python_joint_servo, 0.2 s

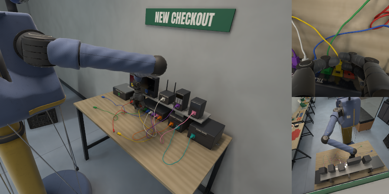R joints 82 34 -109 95 -71 -15 60, 761 -215 38, 7 -11 -99, -1 99 -11, 0, tips 0 -13 157, 15 3 158, -15 14 160. Torso joints 834. Base. Camera -145 -1050 787, 68 58 -45, 67 -74 6
arm.servo_j([1.434, 0.596, -1.897, 1.661, -1.239, -0.267, 1.049])
arm.gripper.move(0.000)
arm.move_thumb(0.000, -0.013, 0.157)
arm.move_index(0.015, 0.003, 0.158)
arm.move_middle(-0.015, 0.014, 0.160)
torso.move(0.834)
base.move(0.000, 0.000, 0.000)

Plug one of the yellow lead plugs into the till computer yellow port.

arm.servo_j([1.436, 0.586, -1.893, 1.632, -1.237, -0.257, 1.032])
arm.move_thumb(0.000, -0.003, 0.152)
arm.move_index(0.015, -0.003, 0.154)
arm.move_middle(-0.015, 0.003, 0.155)
